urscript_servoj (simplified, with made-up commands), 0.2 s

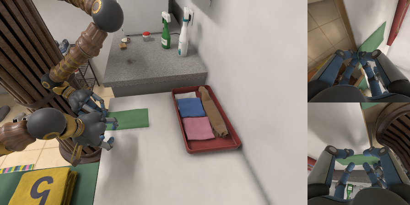R joints 78 71 -108 127 80 -65 -94, 505 -215 876, 5 46 -89, -80 55 25, 47, tips 0 -34 177, 32 0 177, 0 33 177, -33 0 177. L joints -23 87 -135 124 42 -104 34, 398 -110 834, 76 2 -65, 40 78 49, 2, tips 0 11 177, 13 -3 176, 2 -11 175, -11 2 176. Torso joints 343. Base. Camera 834 -444 1419, -26 62 -74, 94 33 -5
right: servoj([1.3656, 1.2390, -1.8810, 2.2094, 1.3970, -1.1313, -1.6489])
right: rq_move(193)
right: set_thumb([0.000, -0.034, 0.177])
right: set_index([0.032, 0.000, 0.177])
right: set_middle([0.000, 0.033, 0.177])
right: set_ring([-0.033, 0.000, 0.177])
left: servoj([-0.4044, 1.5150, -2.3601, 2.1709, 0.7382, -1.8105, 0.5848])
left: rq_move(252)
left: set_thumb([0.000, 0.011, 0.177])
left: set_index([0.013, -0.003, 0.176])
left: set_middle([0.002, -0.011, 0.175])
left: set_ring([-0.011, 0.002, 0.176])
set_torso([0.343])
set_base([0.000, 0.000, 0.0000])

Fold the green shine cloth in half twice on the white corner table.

right: servoj([1.4700, 1.2024, -1.9097, 2.2150, 1.4323, -1.0859, -1.6996])
right: rq_move(207)
right: set_thumb([0.000, -0.027, 0.175])
right: set_index([0.022, 0.000, 0.173])
right: set_middle([0.000, 0.023, 0.173])
right: set_ring([-0.022, 0.000, 0.173])
left: servoj([-0.3894, 1.5160, -2.3643, 2.1866, 0.7077, -1.8027, 0.6082])
left: rq_move(255)
left: set_thumb([0.000, -0.005, 0.167])
left: set_index([-0.011, 0.000, 0.160])
left: set_middle([0.000, 0.012, 0.160])
left: set_ring([0.011, 0.000, 0.160])
set_base([0.000, 0.000, 0.0005])
